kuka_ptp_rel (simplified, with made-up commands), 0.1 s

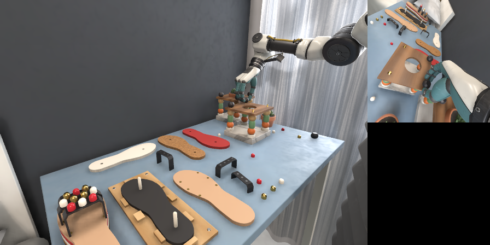R joints 36 38 59 67 -92 -76, 497 -451 148, 0 0 -100, 49 87 0, 24, tips 15 27 124, 24 67 125, 7 66 124, -10 42 57, -22 42 51. Torso joints 439. Base. Camera 234 409 346, 55 -77 -33, -82 -57 -4

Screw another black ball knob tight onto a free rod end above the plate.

PTP_REL {A1 1.92, A2 -0.55, A3 -2.83, A4 -1.23, A5 -1.25, A6 -3.23}
GRIP(25.2)
